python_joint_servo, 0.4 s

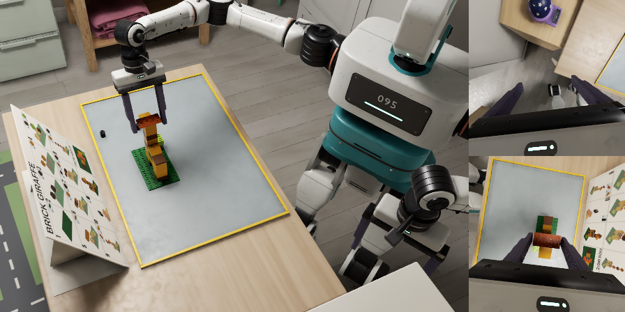R joints 89 85 -78 80 -75 93 -66, 423 -528 177, 14 28 -95, 88 -47 -1, 74. L joints 112 36 -90 89 -72 104 -125, 475 180 285, 0 0 -100, 0 -100 0, 128. Torso joints 323. Base. Camera 1082 162 1193, -54 -33 -77, -58 81 6
right.servo_j([1.551, 1.491, -1.368, 1.390, -1.311, 1.630, -1.147])
right.gripper.move(0.074)
left.servo_j([1.962, 0.628, -1.566, 1.549, -1.253, 1.807, -2.180])
left.gripper.move(0.128)
torso.move(0.323)
base.move(0.000, 0.000, 0.000)

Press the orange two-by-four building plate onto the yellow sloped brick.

right.servo_j([1.627, 1.438, -1.303, 1.379, -1.396, 1.783, -1.083])
right.gripper.move(0.034)
left.servo_j([1.961, 0.628, -1.566, 1.549, -1.254, 1.807, -2.180])
